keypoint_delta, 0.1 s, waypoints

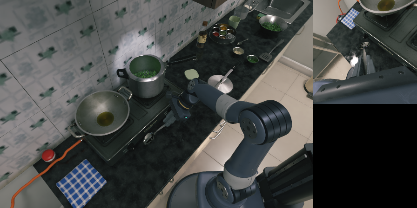R 48 824 480, -54 81 -23, -28 8 96, 13. Camera 1873, 0 82 58, 100 0 0

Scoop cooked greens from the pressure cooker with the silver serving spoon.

R483413515501515561519509548
